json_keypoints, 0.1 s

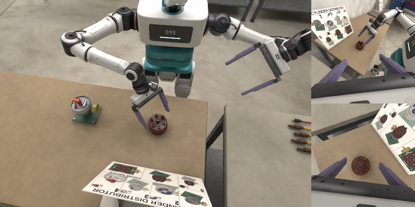R 502 -28 110, 34 39 -86, 75 -66 0, 128. L 384 284 310, 18 -74 -65, -80 -49 34, 128. Camera 883 10 903, -50 -6 -86, -11 99 0
{"right": {"points": [461.6, -74.3, 212.6, 446.2, 21.0, 109.9, 557.7, -76.1, 109.6]}, "left": {"points": [362.4, 373.4, 387.1, 325.0, 248.0, 334.6, 443.8, 320.7, 284.8]}}

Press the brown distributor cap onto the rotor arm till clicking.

{"right": {"points": [461.7, -74.3, 211.6, 446.2, 20.8, 108.8, 557.8, -76.2, 108.6]}, "left": {"points": [362.4, 373.5, 387.0, 325.1, 248.1, 334.5, 443.8, 320.9, 284.6]}}
